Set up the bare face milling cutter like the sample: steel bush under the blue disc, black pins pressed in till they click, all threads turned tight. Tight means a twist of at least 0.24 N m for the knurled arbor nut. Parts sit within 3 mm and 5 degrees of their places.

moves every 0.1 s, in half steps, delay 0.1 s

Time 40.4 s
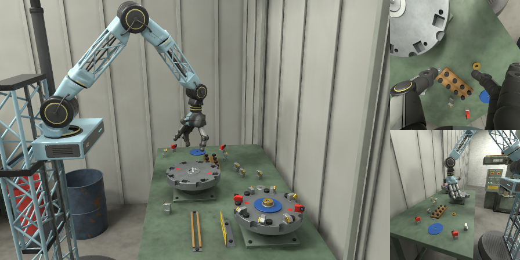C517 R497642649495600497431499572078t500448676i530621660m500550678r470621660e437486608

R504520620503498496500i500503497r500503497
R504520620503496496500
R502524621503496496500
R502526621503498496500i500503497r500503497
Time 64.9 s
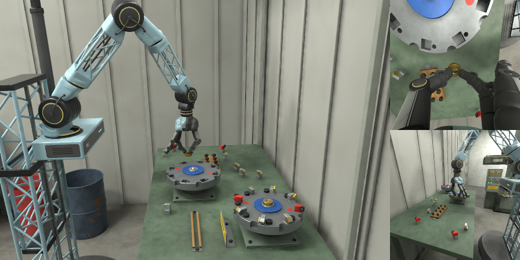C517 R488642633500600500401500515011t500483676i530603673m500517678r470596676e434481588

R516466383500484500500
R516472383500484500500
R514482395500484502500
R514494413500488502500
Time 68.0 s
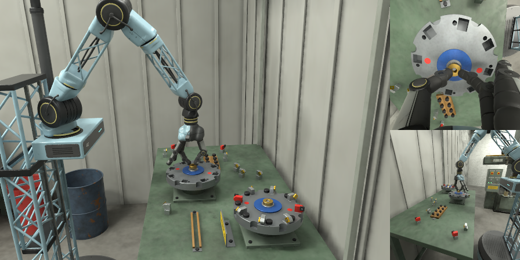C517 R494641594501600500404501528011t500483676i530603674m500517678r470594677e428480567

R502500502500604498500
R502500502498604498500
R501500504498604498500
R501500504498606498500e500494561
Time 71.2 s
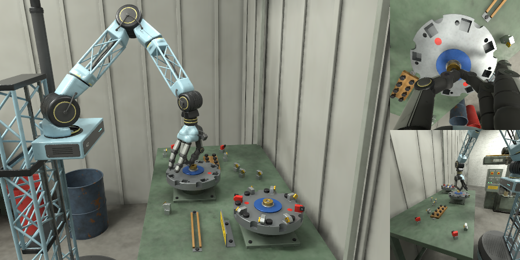C517 R493643592499600500420499440000t500500669i530603674m500516679r470594677e428489640

hold
Rt500501499i500503498m500471484r500501499
R505494505t500494502i500509494m500480490r500509495
R505490505t500484506i500518487m500496497r500520488
R505488505t500478507i500517488m500506500r500527482
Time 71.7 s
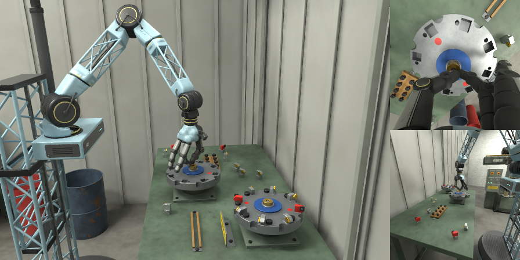C517 R493642592500600500420500440000t500497669i530605672m500513677r470599674e428489640

R500492502t500481506i500512491m500510502r500520486
Ri500505496r500513490
R498500500i500506495m500504501r500504497
Ri500506494m500501500r500503498
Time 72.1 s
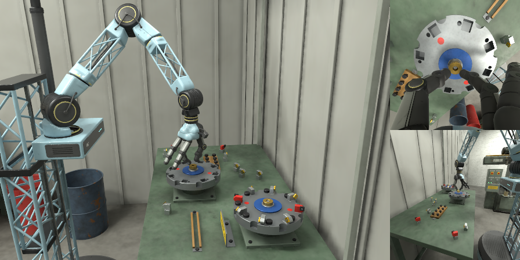C517 R494640593500600500421500439020t500477675i530619662m500521679r470623658e427488640

Rt500499500
R500500498500494500500i500503497
R500500498500476500500t500501500i500503497
R500500498500452500500i500503497m500499499
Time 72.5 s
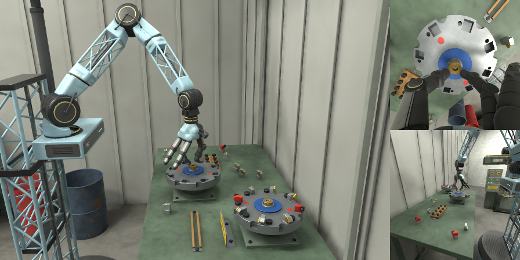C517 R494641593500600500423500436022t500476675i530620661m500521679r470625657e427488639

R501500496500428500500i500503497
R501500496500410500500i500503497
R501500496500402498500i500503497
R501500496498400498500
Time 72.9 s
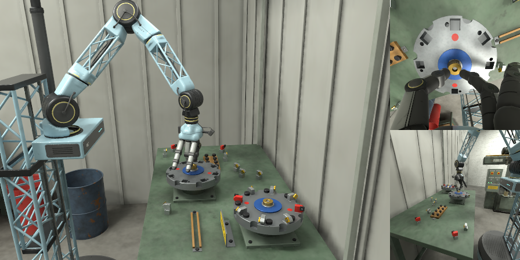C517 R494641592499600500471500404020t500477675i530619662m500520678r470625657e427484631

R503500496498400500500i500503497
R502500500500398500500i500503497
R502500500500398500500
R500498500500396500500i500505496
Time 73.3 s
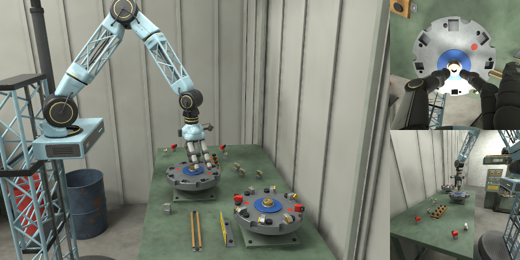C517 R495641592500600500546500411020t500477675i530616664m500520678r470625657e427480620

R502498502500394500500e502490456
R504500503500394502500
R502500502500394502500i500505496
R500500502502394500500i500504496
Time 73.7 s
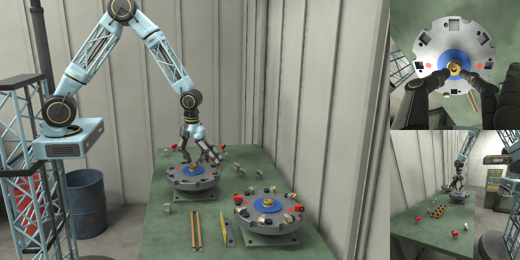C517 R495641593500600499596500471020t500477675i530621661m500520678r470625657e428478610

R500498502502410500500
R500498500500434500500i500504496
R500500502500460500500
hold
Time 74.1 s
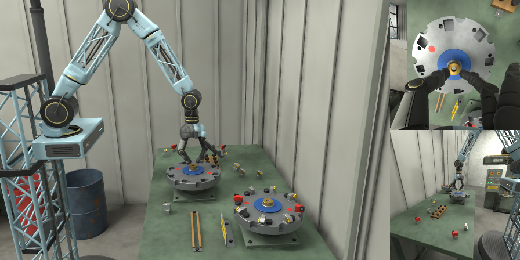C517 R495640594500600500595500531020t500477675i530621661m500520678r470625657e428476601

R500500500
hold
R500500500500500500500
R500500500500484500500
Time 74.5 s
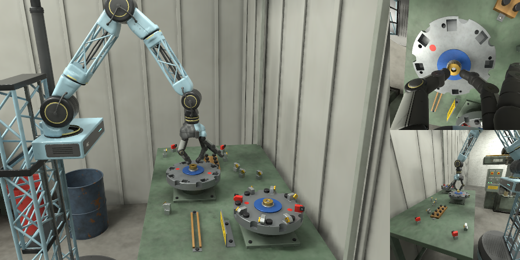C517 R495640594500600500594500534020t500477675i530621660m500520678r470625657e428476600

R500500500500462500500
R500500500500434500500i500505496
R498500500500410502500
R498502500500396502500i500503497
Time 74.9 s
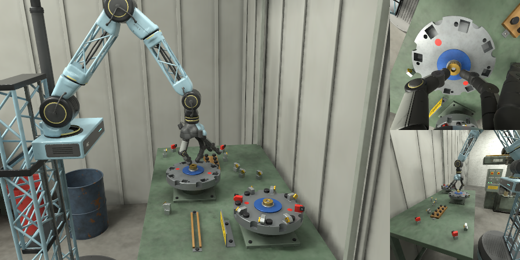C517 R495640594500600500575500566020t500477675i530623658m500520678r470625657e428476596

R498502500500394500500
R498502500500394500500
R498500500500394502500
R498500502502394502500
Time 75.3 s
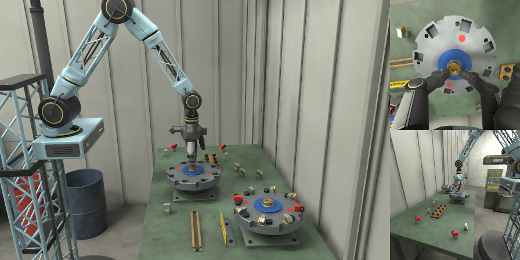C517 R495641594500600499504501600020t500477675i530625656m500520678r470625657e428476586

R498500500502394502500
R496500497502394500500e500508456
R498502500500394500500
R498502500500396502500
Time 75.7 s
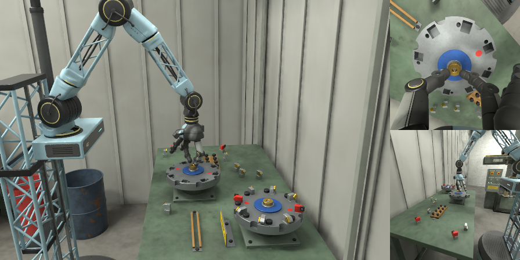C517 R494641594500600500431500572020t500477675i530625656m500520678r470625657e428478576

R498502500500398502500
R498502498502410502500
R498500500502430502500
R500500500500458500500
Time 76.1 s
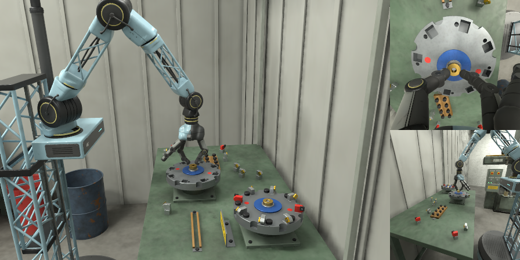C517 R494641594500600500400500509020t500477675i530625656m500520678r470625657e429480566

R500500500500484500500
hold
hold
R500500498
